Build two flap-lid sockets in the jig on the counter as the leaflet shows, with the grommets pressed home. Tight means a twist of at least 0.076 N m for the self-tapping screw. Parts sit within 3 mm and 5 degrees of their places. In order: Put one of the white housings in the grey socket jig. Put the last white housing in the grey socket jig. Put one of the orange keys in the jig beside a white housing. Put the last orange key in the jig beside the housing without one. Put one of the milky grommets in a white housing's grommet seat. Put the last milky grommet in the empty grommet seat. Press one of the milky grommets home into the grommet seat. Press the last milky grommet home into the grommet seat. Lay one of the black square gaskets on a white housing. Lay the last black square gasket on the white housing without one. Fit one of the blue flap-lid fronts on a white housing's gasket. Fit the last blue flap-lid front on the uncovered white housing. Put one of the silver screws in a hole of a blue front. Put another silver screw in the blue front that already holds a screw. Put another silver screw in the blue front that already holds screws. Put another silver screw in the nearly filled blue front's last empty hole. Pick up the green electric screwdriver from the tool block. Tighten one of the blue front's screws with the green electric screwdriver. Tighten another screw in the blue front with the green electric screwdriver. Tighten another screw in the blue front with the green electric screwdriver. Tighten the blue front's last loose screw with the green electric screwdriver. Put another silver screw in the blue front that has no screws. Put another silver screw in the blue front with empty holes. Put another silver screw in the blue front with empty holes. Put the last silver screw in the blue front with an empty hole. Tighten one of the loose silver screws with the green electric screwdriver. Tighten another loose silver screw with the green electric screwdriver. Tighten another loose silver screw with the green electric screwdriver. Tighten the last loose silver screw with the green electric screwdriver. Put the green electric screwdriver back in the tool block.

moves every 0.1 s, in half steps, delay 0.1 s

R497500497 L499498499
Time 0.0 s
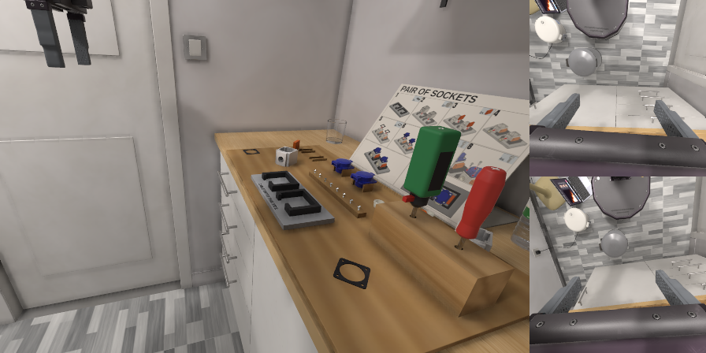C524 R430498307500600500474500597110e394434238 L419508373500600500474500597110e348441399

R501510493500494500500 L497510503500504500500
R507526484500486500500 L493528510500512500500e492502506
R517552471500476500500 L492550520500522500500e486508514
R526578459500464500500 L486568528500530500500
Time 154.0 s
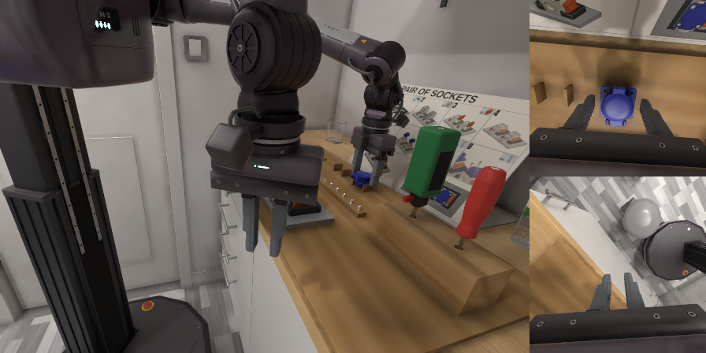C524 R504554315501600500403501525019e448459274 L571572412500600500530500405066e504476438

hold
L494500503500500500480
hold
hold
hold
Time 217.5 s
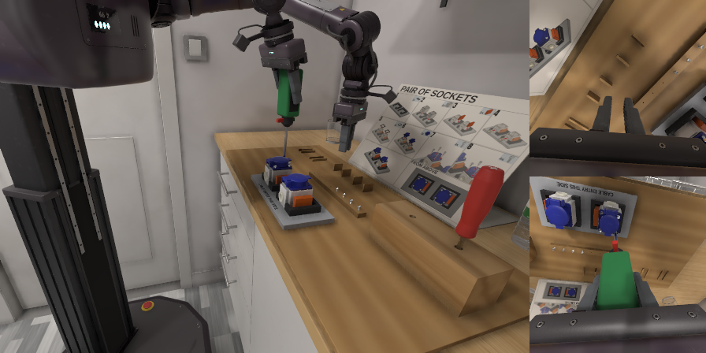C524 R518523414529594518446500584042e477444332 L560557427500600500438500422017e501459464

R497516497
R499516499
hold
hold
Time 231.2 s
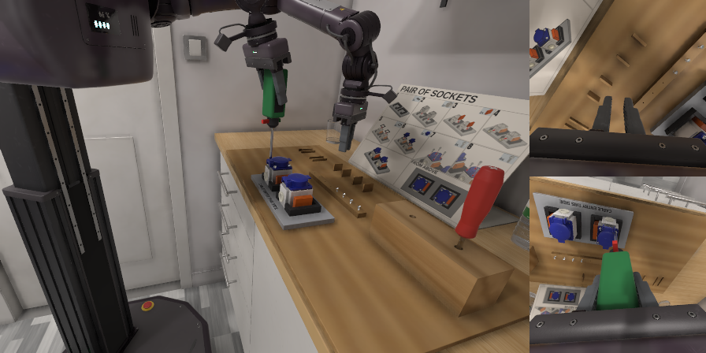C524 R509524411529594519445500584042e476443327 L560556427500600500438500422017e501459464

hold
hold
R497518497
hold
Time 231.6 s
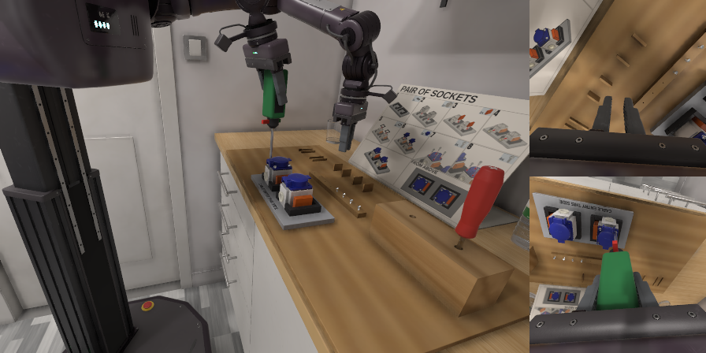C524 R509524411528594519445500584042e476443327 L560556427500600500438500422017e501459464

R499518496
R499518496
hold
hold
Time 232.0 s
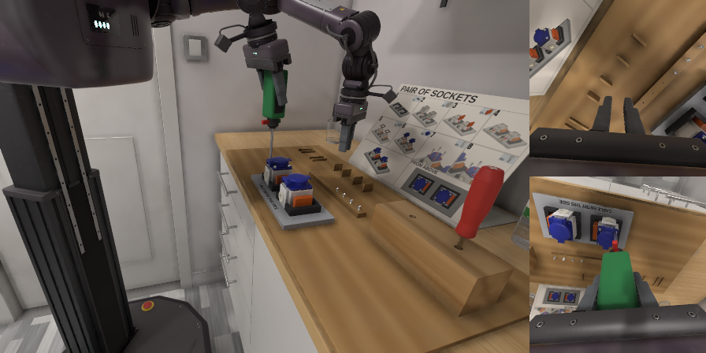C524 R509524411528594519445500584042e476443327 L560556427500600500438500422017e501459464

hold
hold
hold
hold
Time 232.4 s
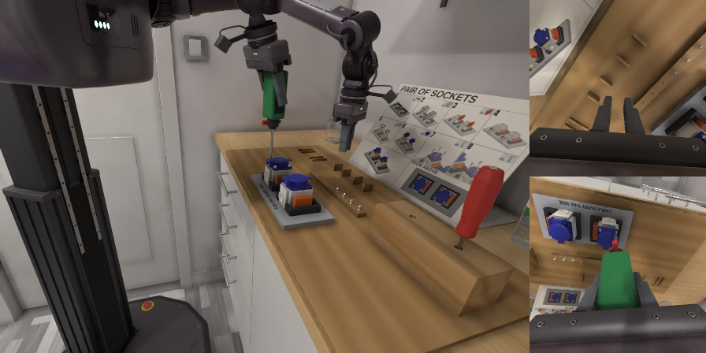C524 R509524411528594519446500584042e476443327 L560556427500600500438500422017e501459464

hold
hold
hold
hold
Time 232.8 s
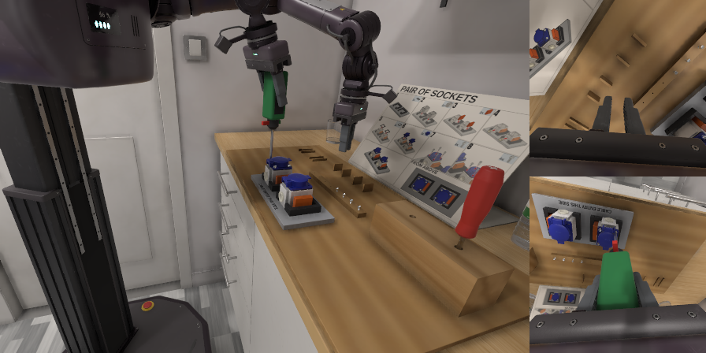C524 R509525411528594519446500584042e476443327 L560556427500600500438500422017e501459464

hold
hold
R499508496
R499502496500504500500
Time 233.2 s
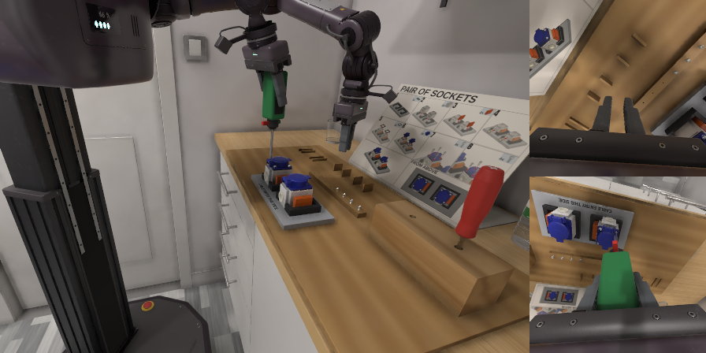C524 R509525411528594520443500582042e476443327 L560556427500600500438500422017e501459464

R499502496499490501500
R497502497499478501500
R496502496500472500500
R494500497500468500500
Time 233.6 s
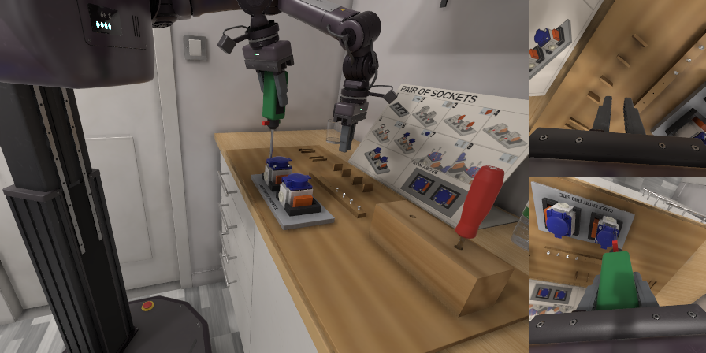C524 R509525411526594523434500575042e476444325 L560557427500600500438500422017e501459465

R496496499500476500500e497494494
R496490499499486499500
R496484499
R496482499
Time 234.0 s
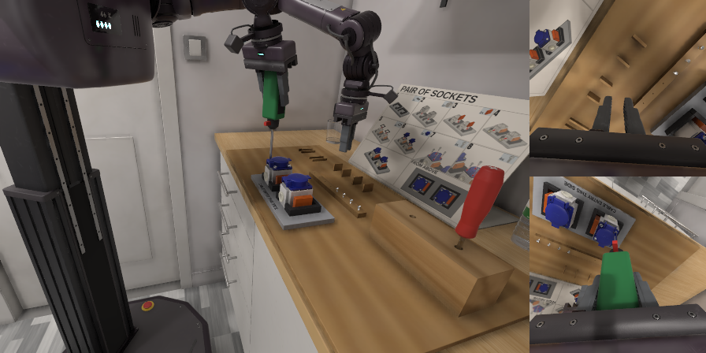C524 R509524411521594527422500562042e475443323 L560557427500600500438500422017e501458465

R497486497
hold
hold
hold
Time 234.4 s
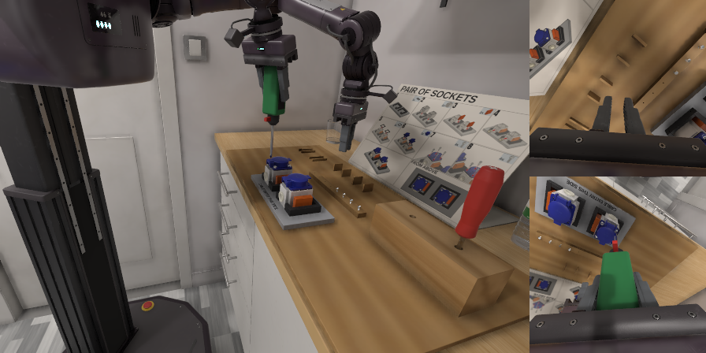C524 R509522411521594527422500562042e475442322 L560556427500600500438500422017e501458465

R496480499 L491506483
R497464494 L488512463
R501466473500504500500 L479522435
R506478448500510500500 L475532414
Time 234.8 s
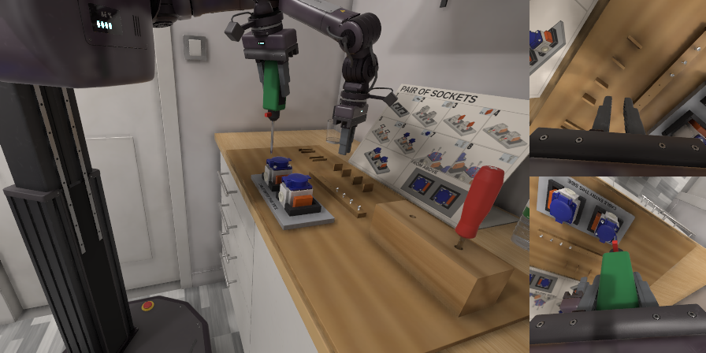C524 R509518411521594527422500562042e474440322 L559558423500600500438500422017e502459463

R516490415500516500500 L473538404500498500500
R524498392500518503500e476504427 L473534407
R524502384500520503500e471506424 L479526430
R522502385500522500500e466508426 L487516456
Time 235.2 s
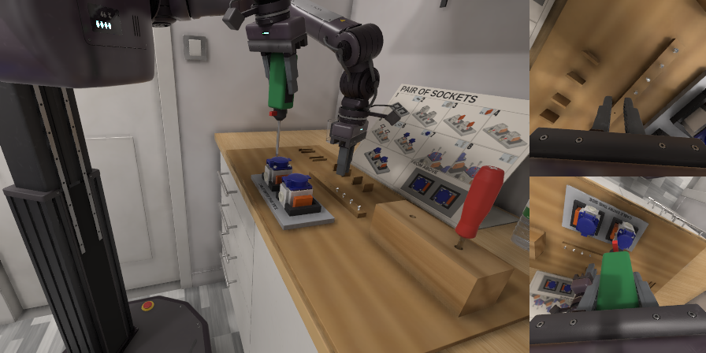C524 R513516394523594524429499570042e469440309 L553566403500600500438500421017e504465450

R521502387499522499500 L490506482
R521502387497522500500
R522502385499524501500 L497498503
R524502384500524500500e457514444
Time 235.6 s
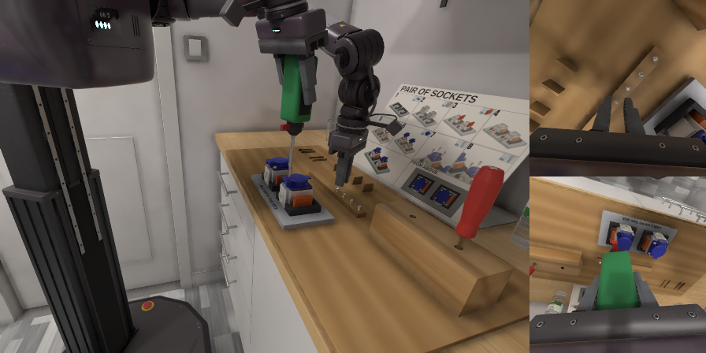C524 R518517368527594520442500581042e461442292 L552568397500600500439500421017e504467446

R524502384499522499500e455508451
R524500384499522499500
R524500387500522497500
R521500395501520499500
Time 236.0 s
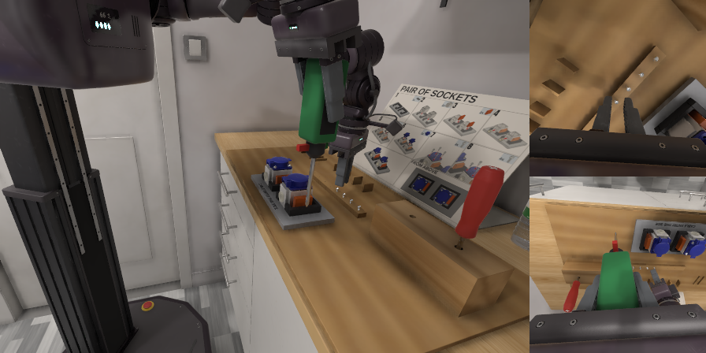C524 R524518341530594514457500590042e450445280 L552569397500600500439500421017e504467447

R514500419500516500500
R509498448499512499500
R504498476e496496499
hold
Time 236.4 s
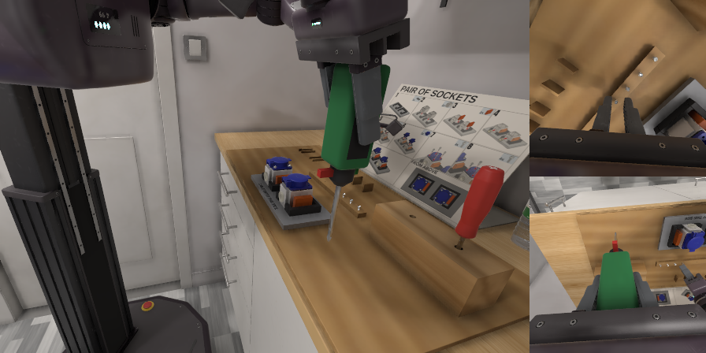C524 R528519322532594511469500595042e443449274 L552568397500600500438500421017e504467447

R497494506
hold
hold
hold
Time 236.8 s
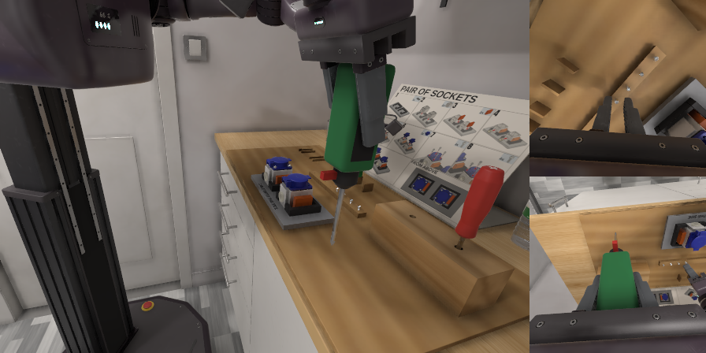C524 R528519321533594510469500595042e443448274 L552568397500600500439500421017e504467447

R499496504
hold
R497496506
hold
hold
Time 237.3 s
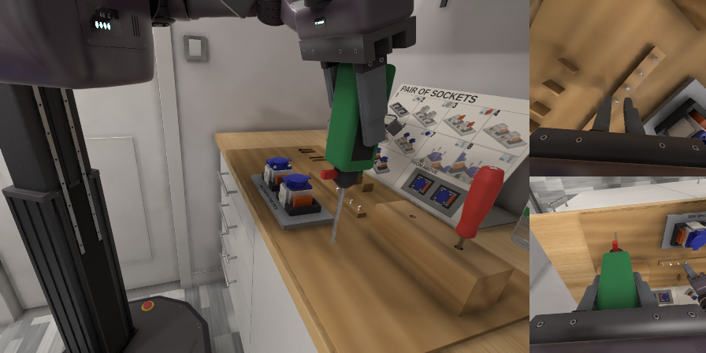C524 R528519322532594510469500595042e443448274 L552569397500600500439500421017e504467447

hold
L496508504
L497518506
L497520506
L496516504
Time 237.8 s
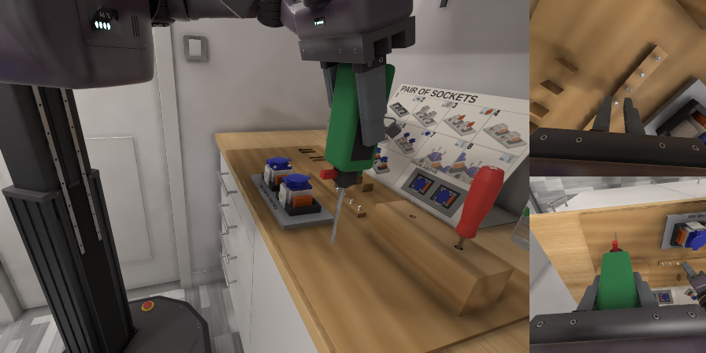C524 R528519322533594511469500595042e443448274 L552570397500600500438500421017e504468446

L496508501
hold
hold
L497498503500500500483
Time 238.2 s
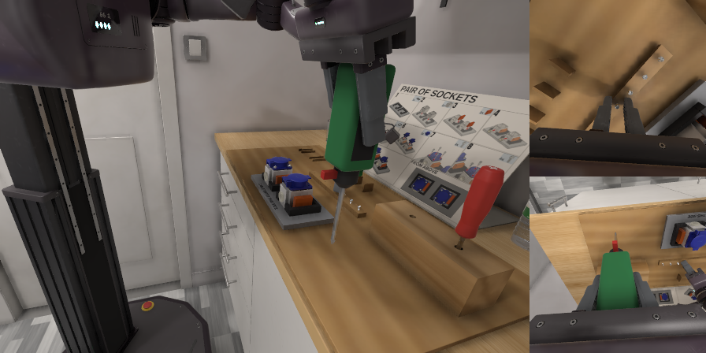C524 R528519322532594510469500595042e443448274 L552573398500600500438500421017e504470446

hold
hold
hold
hold
hold
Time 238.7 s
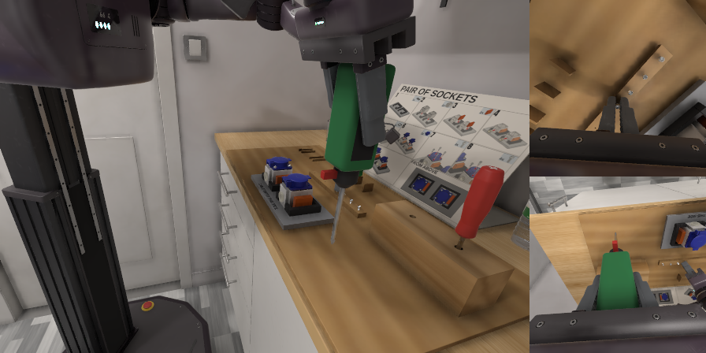C524 R528519322533594511469500595042e443448274 L552573398500600500438500421006e505470446

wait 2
L497482503
L496464501
L487452493
L476450482500500503500
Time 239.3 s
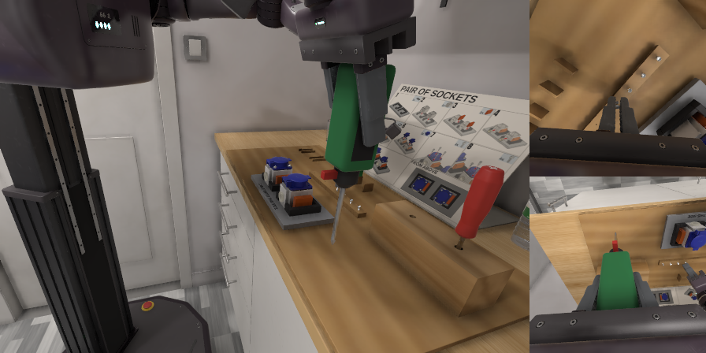C524 R528519322532594511469500595042e443448274 L552569397500600500438500421006e504468447

L454446458503502506500e498472473
L434446436504502507500e497468458
L425446428506500506500
L427448429506500506500e491466446
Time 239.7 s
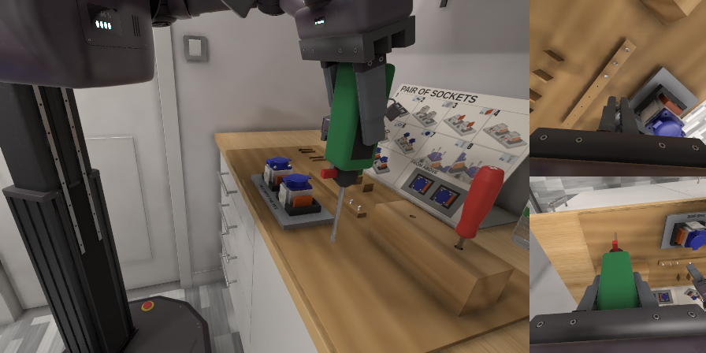C524 R528519322533594510469500595042e443447274 L543558389497600502438500422006e504460444

L444462448e491470452
L463482469501500504500
L481500490
L493510502
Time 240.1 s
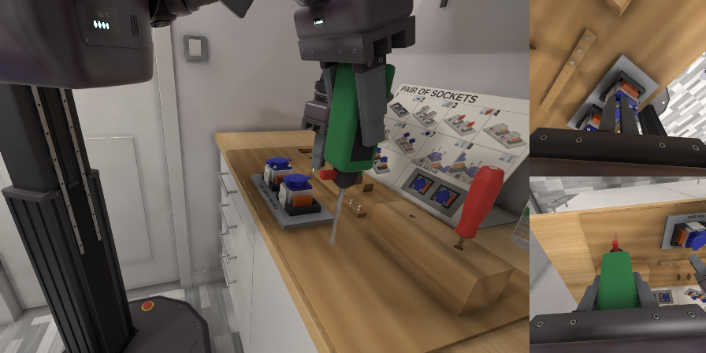C524 R528519321533594511469500595042e443447274 L530550376494600505438500422006e502455436

hold
hold
hold
hold
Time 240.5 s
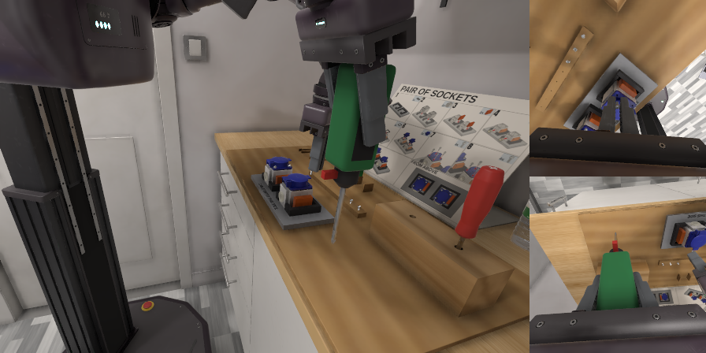C524 R528519322532594510469500595042e443447274 L530551376493600505438500422006e502455435

hold
L497508506499500496500
L497518506496500493500
L496522504
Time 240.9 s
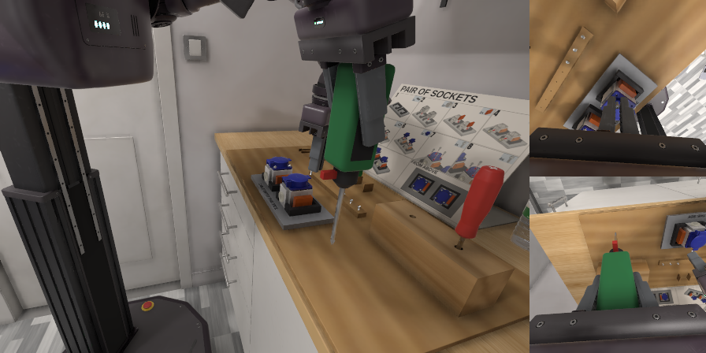C524 R528519322533594511469500595042e443447274 L530552376495600505438500422006e502456436

L496520504
L497516503
L497512503
L497510503
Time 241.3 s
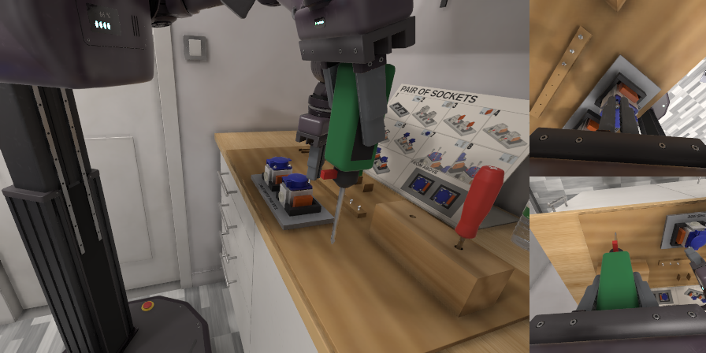C524 R528519322533594510469500595042e443447274 L529557376497600503438500422006e503458437

L497506503
L499502504
L499500504
hold
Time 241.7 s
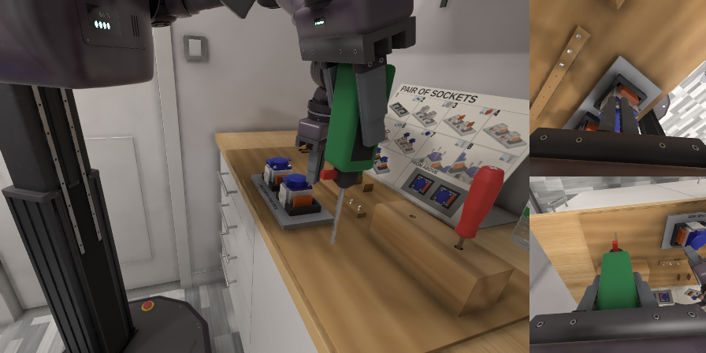C524 R528519322533594511469500595042e443447274 L529558376496600503438500422006e503459437

hold
L497498503500498500511
hold
hold
hold
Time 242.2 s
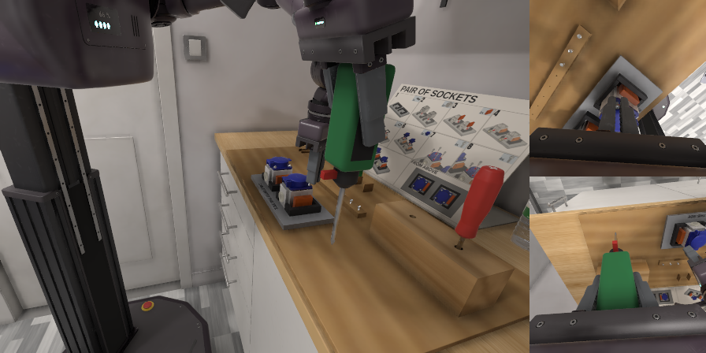C524 R528519322533594511469500595042e443447274 L529558376496600503439500421006e503459437

hold
hold
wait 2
L499480504
L503466506499494499500
